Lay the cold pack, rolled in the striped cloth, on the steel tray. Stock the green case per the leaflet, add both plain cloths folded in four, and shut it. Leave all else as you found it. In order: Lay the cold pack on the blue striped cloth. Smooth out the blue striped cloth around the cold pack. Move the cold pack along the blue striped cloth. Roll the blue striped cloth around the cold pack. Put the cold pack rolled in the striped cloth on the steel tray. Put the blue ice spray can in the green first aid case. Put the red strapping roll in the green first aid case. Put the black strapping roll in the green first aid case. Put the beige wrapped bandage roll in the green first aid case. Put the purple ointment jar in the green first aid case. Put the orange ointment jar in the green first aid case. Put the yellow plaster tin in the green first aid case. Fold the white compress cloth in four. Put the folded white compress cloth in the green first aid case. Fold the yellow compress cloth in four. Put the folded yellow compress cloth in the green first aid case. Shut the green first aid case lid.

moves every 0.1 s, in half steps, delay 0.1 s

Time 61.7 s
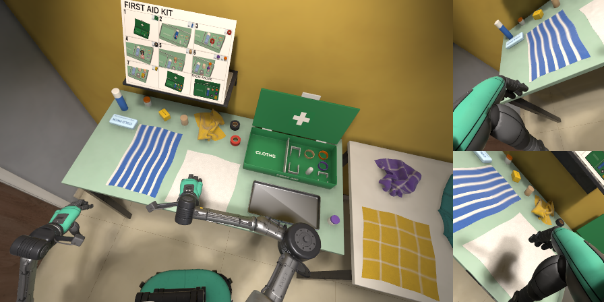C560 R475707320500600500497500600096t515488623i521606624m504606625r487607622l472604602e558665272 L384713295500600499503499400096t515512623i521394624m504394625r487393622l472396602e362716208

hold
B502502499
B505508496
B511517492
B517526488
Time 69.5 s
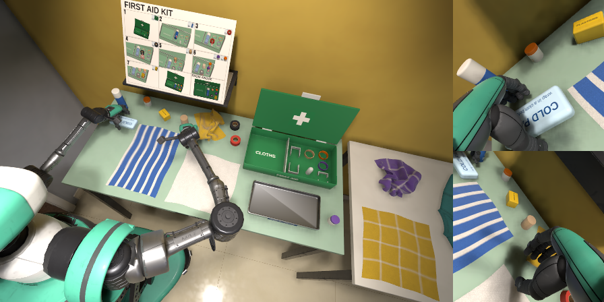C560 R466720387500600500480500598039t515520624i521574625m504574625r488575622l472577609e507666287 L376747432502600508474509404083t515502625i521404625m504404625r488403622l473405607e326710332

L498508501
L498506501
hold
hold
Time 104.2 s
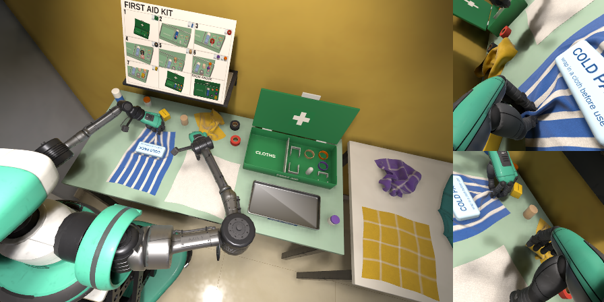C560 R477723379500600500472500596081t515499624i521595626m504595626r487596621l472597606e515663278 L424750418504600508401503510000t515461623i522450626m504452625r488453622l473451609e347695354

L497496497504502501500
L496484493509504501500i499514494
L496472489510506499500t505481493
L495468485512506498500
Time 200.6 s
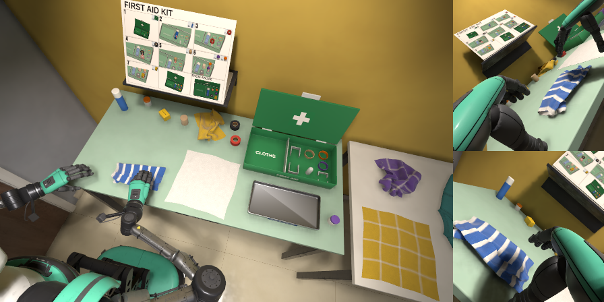C560 R421731337498591540497460591096t515488623i522605624m504606625r488607622l472604602e494692247 L359729341546581536434559453083t515503625i521404626m504405625r487404622l472404607e257680264

R486496521483504499500 L477488507511510513500
R489498523485504499500e485500543 L478488509513508515500
R487500523485504499500 L478488509513508515500
R487500525484504501500 L478488511513508515500
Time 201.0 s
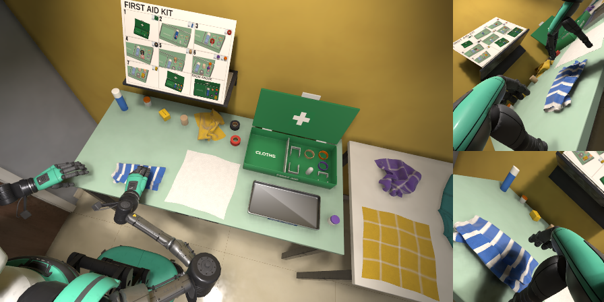C560 R418731341500596529499471596096t515488623i522605624m504606625r488607622l472604602e490692256 L354727343540582541425555463083t515503625i521404626m504405625r487404622l472404607e255670267

R485498526484504501500 L479488513513506515500
R486498528483504499500 L480488515513506515500
R487500525483504499500 L482488514511508513500
R489500523487504500500 L485490513510508511500
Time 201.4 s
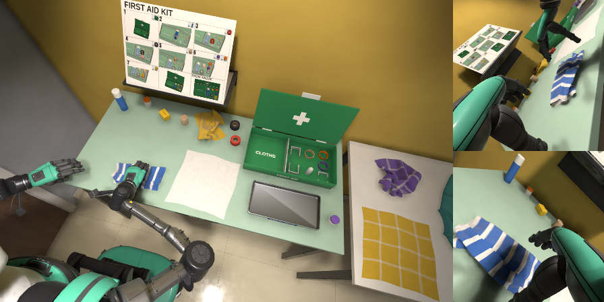C560 R415732346500599516502484599096t515488623i522605624m504606625r488607622l472604602e485693265 L349724346534582546418550472083t515503625i521404626m504405625r487404622l472404607e254663269

R492500520490504501500 L489492512509506510500
R491500518490502501500 L489492512509504510500e499502496
R490498522487502500500 L487492513510506511500
R489504525485504499500 L483492520513506515500
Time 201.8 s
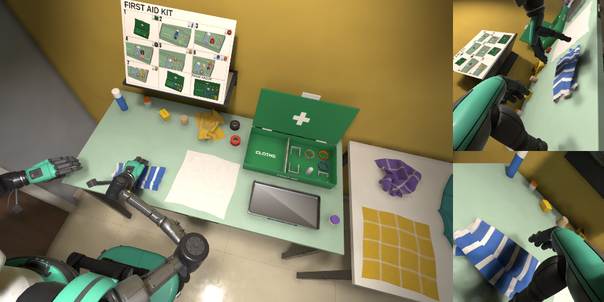C560 R413732350500600507505493600096t515488623i522605624m504606625r488607622l472604602e480693270 L347724349531581550414546480083t515503625i521404626m504404625r487404622l472404607e254662269

R487496530485504501500 L483486525513506515500
R486502528484504501500 L486492521511506515500
R488504527484504501500 L488492521511508515500
R488506527485504501500e469488533 L490492522513508515500
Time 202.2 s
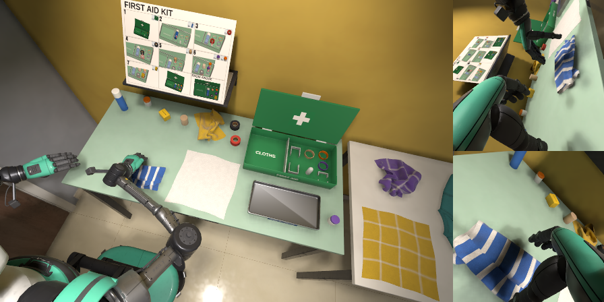C560 R410732356500600495508505600096t515488623i522605624m504606625r488607622l472604602e473692278 L344721354525579556408538488083t515503625i521404626m504404625r487404622l472404607e254662270

R487516530485504501500 L489494525513508515500e505502509
R487522532484504501500 L491496524513508515500e504504511
R491528524486504502500 L492496526513508513500e504500511
R495530516490504501500 L494498525513508513500e506496517
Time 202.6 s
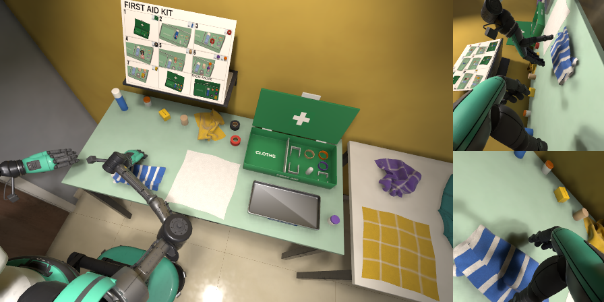C560 R408737362498599484510516598096t515488623i522605624m504606625r488607622l472604602e466691284 L342721360521575562404529497083t515503625i521404626m504404625r487404622l472404607e255662273

R498534507494502500500 L496496527513508515500e505490522
R499534498 L496498527513506515500
R501528496 L496498520509504510500
R499518498 L498498513506504506500
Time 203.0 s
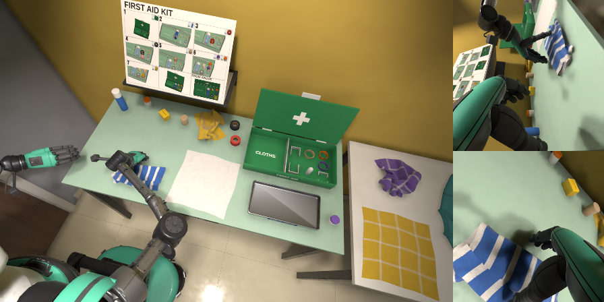C560 R407744362498598481511519597096t515488623i522605624m504606625r488607622l472604602e464692284 L340720365517571568402520504083t515503625i521404626m504404625r487404622l472404607e256660277

R499510498
L501500502
hold
hold
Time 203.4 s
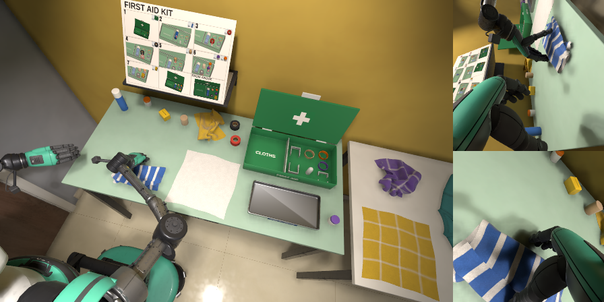C560 R407745362498598481511519597096t515488623i522605624m504606625r488607622l472604602e464693284 L340720366517571569402518505083t515503625i521404626m504404625r487404622l472404607e256659278

R501498496
R499498492
R497500484500502500500
R497500478
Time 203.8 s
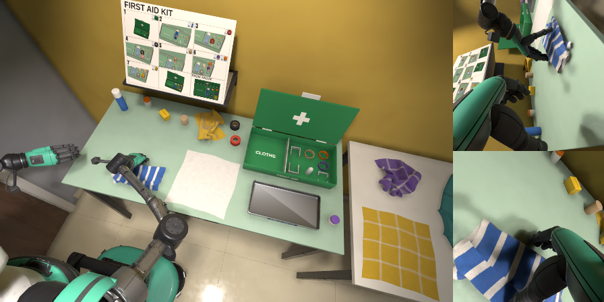C560 R407745360498598481512519597096t515488623i522605624m504606625r488607622l472604602e464693283 L340720366517571569402518505083t515503625i521404626m504404625r487404622l472404607e256659278

R496500474500502500500
R494500475500502500500
R494500475500504500500
R496498474i499500500
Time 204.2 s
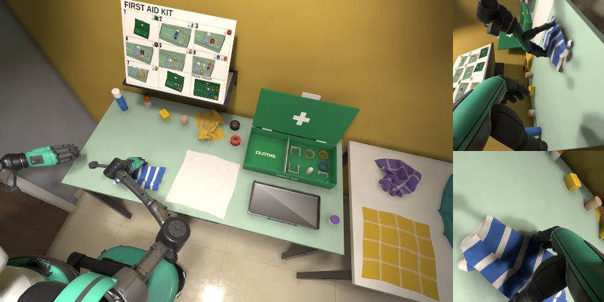C560 R406745355498598481514519597096t515488623i522606624m504606625r488607622l472604602e466695281 L340720366517571569402518505083t515503625i521404626m504404625r487404622l472404607e256659278

R496500474500502500500
R496500474
R496500474498502501500
R496500476498502501500
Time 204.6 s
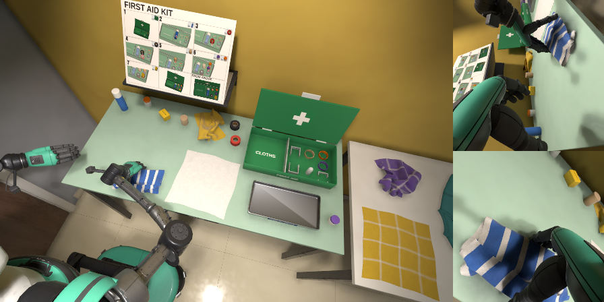C560 R405745349497598481515519597096t515488623i521606624m504607625r488607622l472604602e468696279 L340720366517571569402518505083t515503625i521404626m504404625r487404622l472404607e256659278

R494500475500504500500
R494500475
R494500475500502500500
R496498474r500499500e508498493
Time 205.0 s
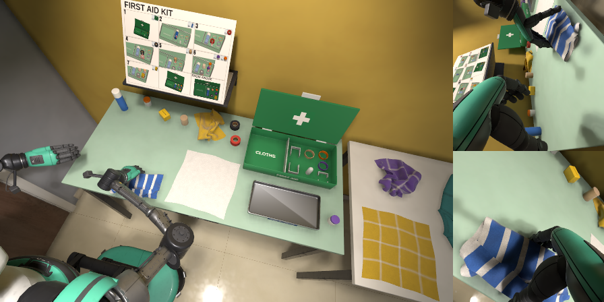C560 R404745344497598482517518597096t515488623i521606624m504607625r488607622l472604602e469697277 L340720366517571569402518505083t515503625i521404626m504404625r487404622l472404607e256659278

R496500474498502501500
R496500474
R496500474500504500500
R496500476
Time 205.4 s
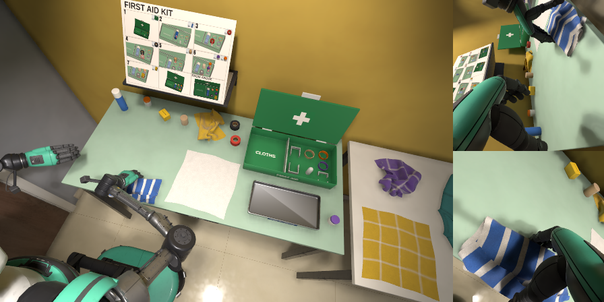C560 R403745339496598481518519597096t515488623i521606624m504607625r488607622l472604602e470697275 L340720366517571569402518505083t515503625i521404626m504404625r487404622l472404607e256659278

R496500482
R496498489
R498498494i501499500
hold
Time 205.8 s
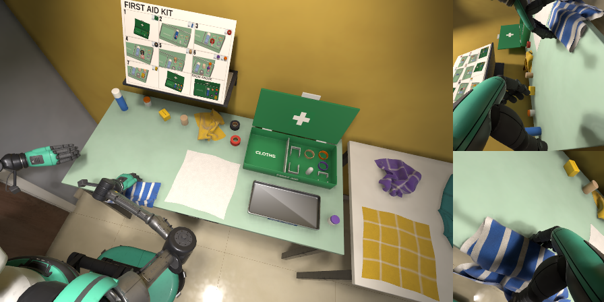C560 R402745336496598482519519596096t515488623i521606624m504607625r488607622l472604602e471698274 L340720366517571569402518505083t515503625i521404626m504404625r487404622l472404607e256659278

R500500500
Ri500501500
hold
hold
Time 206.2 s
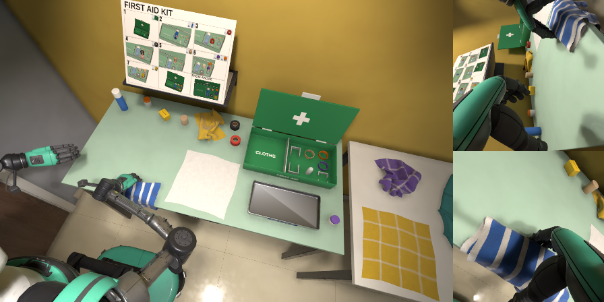C560 R402745336496598482519519596096t515488623i522606624m504607625r488607622l472604602e471698274 L340720366517571569402518505083t515503625i521404626m504404625r487404622l472404607e256659278

hold
hold
R500500500503500501500
R501502502506498500500
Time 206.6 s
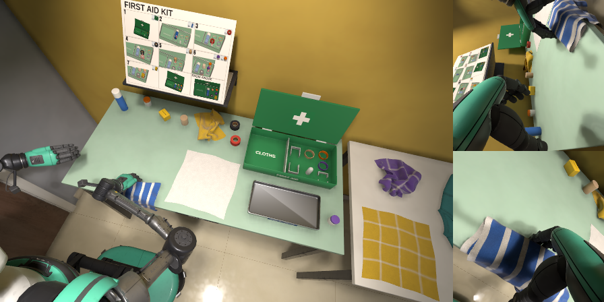C560 R402745336496598482519518596096t515488623i521606624m504607625r488607622l472604602e471699274 L340720366517571569402518505083t515503625i521404626m504404625r487404622l472404607e256659278

R502506506512496498500
R502508508518492496500
R503510510520492498500
R505510509520492498500
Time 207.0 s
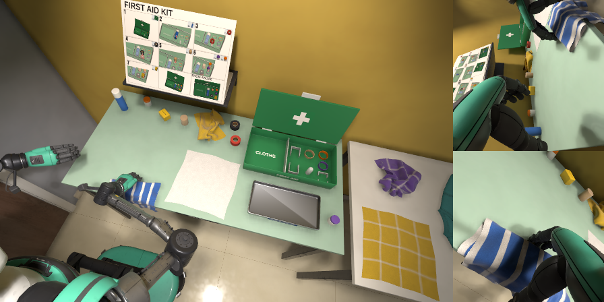C560 R403747338498600494515506599096t515488623i521606624m504607625r488607622l472604602e473699272 L340720366517571569402518505083t515503625i521404626m504404625r487404622l472404607e256659278

R504508505514494498500
R501504504510496499500
hold
hold
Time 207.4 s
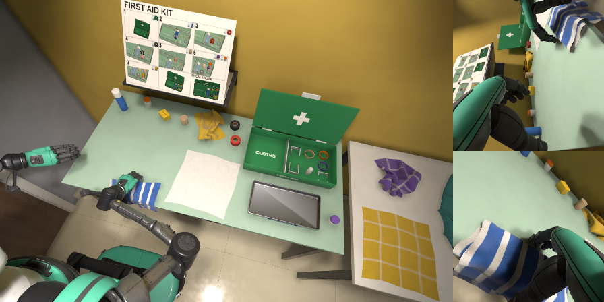C560 R403748340500600502511498599096t515488623i521606624m504607625r488607622l472604602e474700270 L340720366517571569402518505083t515503625i521404626m504404625r487404622l472404607e256659278

hold
Rt500508502i500497501m500497500r500497500l500498501
Rt500510502i500495502m500495500r500495500l500497502
Rt500509501r500495500
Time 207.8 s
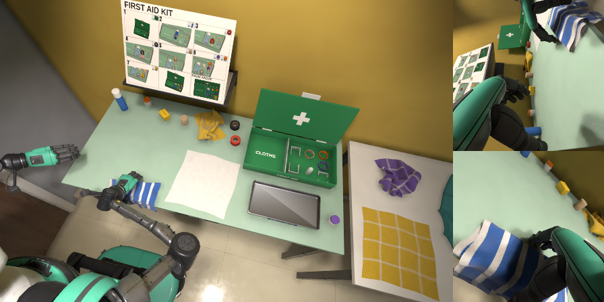C560 R403748340500600502511498599095t515493624i521604625m504604625r488604622l472602603e474700270 L340720366517571569402518505083t515503625i521404626m504404625r487404622l472404607e256659278

Rt500505500i500495500m500495500r500495500
Rt500503500i500498500m500495500r500495500l500497502
Rt500504500i500500499m500495500r500495500l500497502
Rt500505500m500495500r500495500l500497502
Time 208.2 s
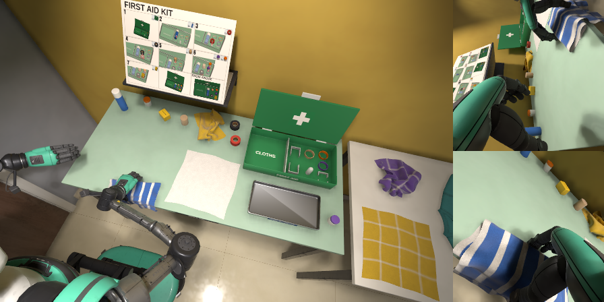C560 R403748340500600502512498599082t515500625i521595627m504598625r488597622l472599605e474700270 L340720366517571569402518505083t515503625i521404626m504404625r487404622l472404607e256659278

Ri500504498m500495500r500495500l500497502
Rt500504500i500504498m500495500r500495500l500496502
Rt500505500i500509498m500495500r500495500
Rm500495500r500495500l500495502
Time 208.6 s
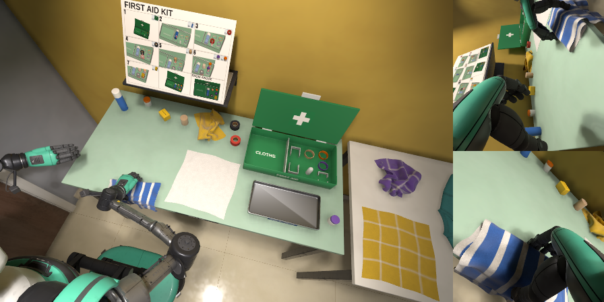C560 R403748340500600502512498599075t515504624i521595627m504592625r488592622l472595607e474700270 L340720366517571569402518505083t515503625i521404626m504404625r487404622l472404607e256659278

Rt500504500m500495500r500495500
Rt500504500m500495500r500495500l500495501
Rt500504500m500495500r500495500l500495501
Rt500504500m500495500r500495500l500495500
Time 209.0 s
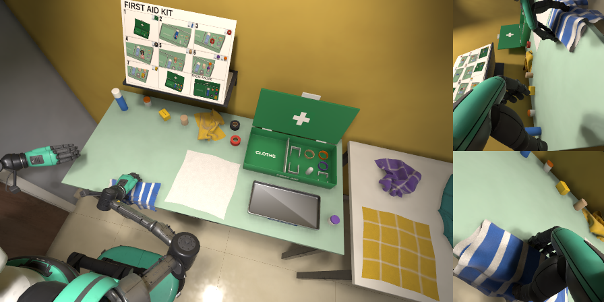C560 R403748340500600502512498599070t515509624i521602626m504587625r488586622l472589609e474700270 L340720366517571569402518505083t515503625i521404626m504404625r487404622l472404607e256659278

Rt500504500m500495500r500495500l500495500
Rm500495500r500495500l500495500
Rm500495500r500495500l500495500
Rt499499500m500495500r500495500l500495500
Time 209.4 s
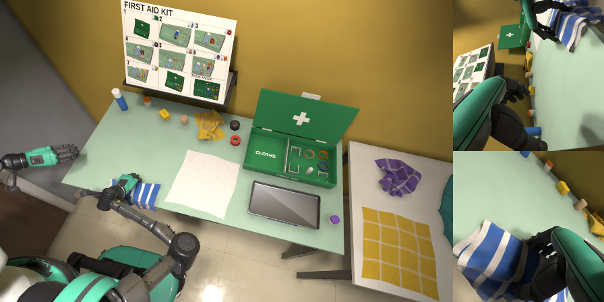C560 R403748340500600502511498599069t516509625i521602625m504584626r488583622l472582609e474700270 L340720366517571569402518505083t515503625i521404626m504404625r487404622l472404607e256659278

Rm500494500r500495500l500495500
Rr500495500l500495500
Rt499500500m500494500r500495500l500495500
Rm500494499r500495500l500495500
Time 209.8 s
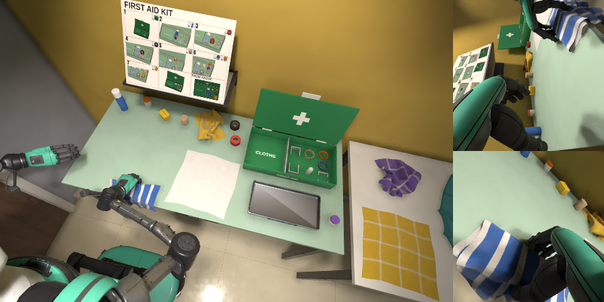C560 R403748340500600502511498599071t515505624i521602625m504580626r487578622l472576609e474700270 L340720366517571569402518505083t515503625i521404626m504404625r487404622l472404607e256659278

Rt499500500m500494499r500494500l500495500
Rt500501500m500494499r500494499l500495500
Rt500501500m500494499r500494499l501495500
Rm500494499r500494499l501495500
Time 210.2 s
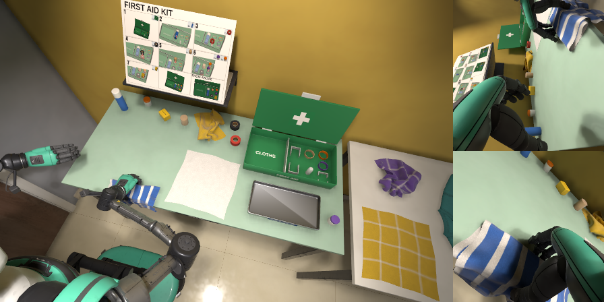C560 R403748340500600502511499599072t516501624i521602625m504576626r487574622l472570609e474700270 L340720366517571569402518505083t515503625i521404626m504404625r487404622l472404607e256659278

Rt499502500l500495500
Rm500495500r500495500l500495500
Rm500495500r500495500l500495500
Rm500494500r500495500l501494500
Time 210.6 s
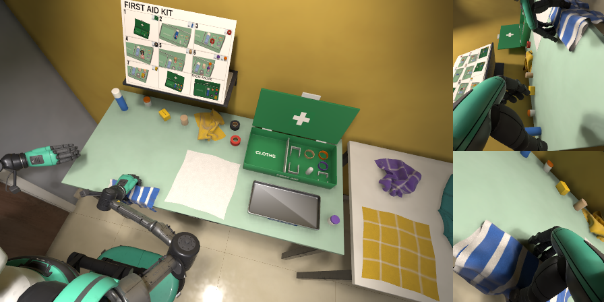C560 R403748340500600502511498599073t517499624i521602625m503573626r487570622l472566609e474700270 L340720366517571569402518505083t515503625i521404626m504404625r487404622l472404607e256659278

Rt498503500m501493499r501494500l501494500
Rm501493499r501494499l501494500
Rt498507501i500501500m501497499r501513499l500512501
Rt497515501i500497501m500496498l501521499
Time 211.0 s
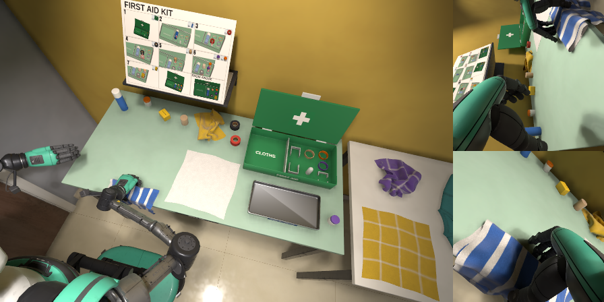C560 R403748340500600502511498599074t518498624i521602625m504571626r488569622l472564610e474700270 L340720366517571569402518505083t515503625i521404626m504404625r487404622l472404607e256659278

Rt498522501i500493502m500494498
Rt499522500i500492502
hold
Rm501489497
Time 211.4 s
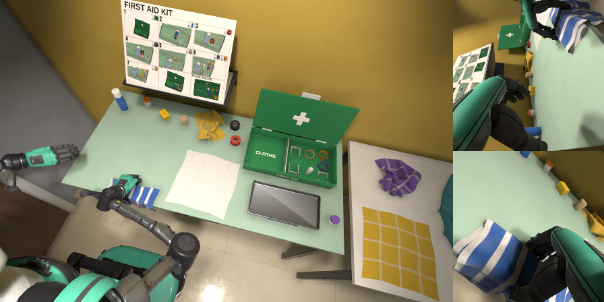C560 R403748340500600502511498599067t517503625i521595627m503576627r488581621l473583609e474700270 L340720366517571569402518505083t515503625i521404626m504404625r487404622l472404607e256659278

Rt498518499i500499500l500499500
Rm501487497
hold
Rt498518499i500499500r500499500
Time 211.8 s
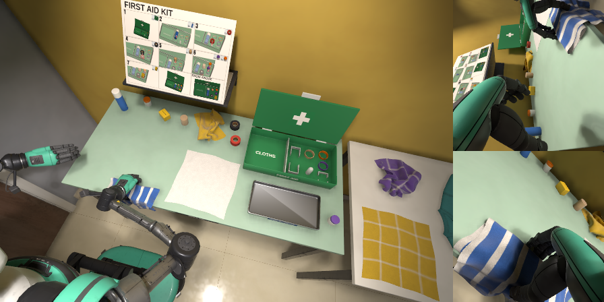C560 R403748340500600502512498599065t518505625i521592627m503578627r488581621l473583609e474700270 L340720366517571569402518505083t515503625i521404626m504404625r487404622l472404607e256659278

hold
Rm501486497
Rl500499500
Rt498518499
Rt498518499r500499500
Rt498518499i500499500m501485496
Rt498518499m501484496l500499500
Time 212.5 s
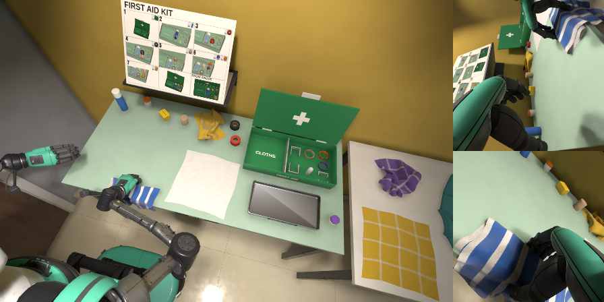C560 R403748340500600502512498599065t518505624i521592627m503579627r488580621l473582609e474700270 L340720366517571569402518505083t515503625i521404626m504404625r487404622l472404607e256659278

hold
hold
Rt498518499r500499500
hold
hold
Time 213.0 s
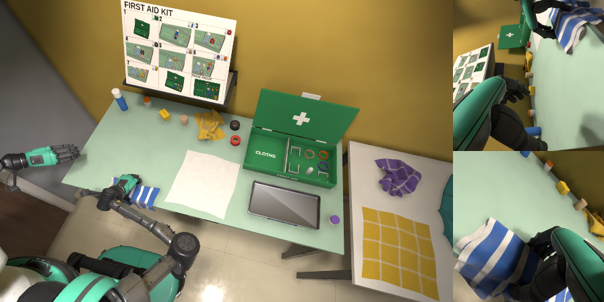C560 R403748340500600501512499599064t517507624i521591627m504580628r488579621l473581609e474700270 L340720366517571569402518505083t515503625i521404626m504404625r487404622l472404607e256659278

Ri500499500m501482496
hold
R499496498l500499500
R499490496t499518499m501481495r500499500
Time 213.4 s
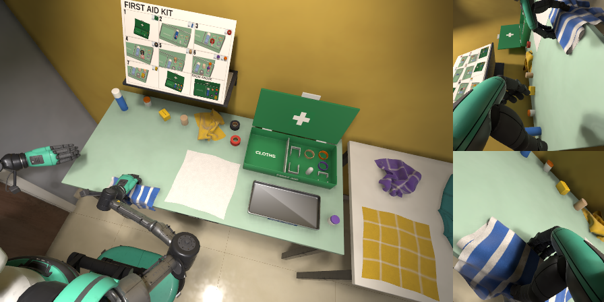C560 R403748340500600501512499599063t517507624i521590628m504580628r488579621l473581609e474700270 L340720366517571569402518505083t515503625i521404626m504404625r487404622l472404607e256659278

R499480492
R499468490e506488506
R499460492502500499500e508484510
R500458494
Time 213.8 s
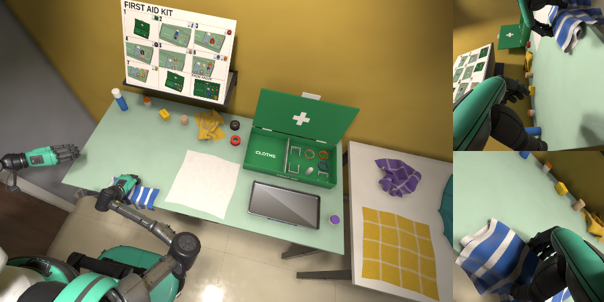C560 R403743338500600502512498599064t518507624i521590627m504580628r488578621l473580609e476698271 L340720366517571569402518505083t515503625i521404626m504404625r487404622l472404607e256659278

R503458497
R504458501499500498500
R506458500
R507458502
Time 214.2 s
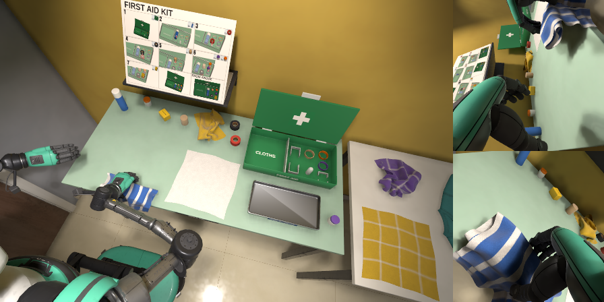C560 R404735337501600502512498599064t519507624i521590627m504580628r488578621l473580609e477695272 L340720366517571569402518505083t515503625i521404626m504404625r487404622l472404607e256659278

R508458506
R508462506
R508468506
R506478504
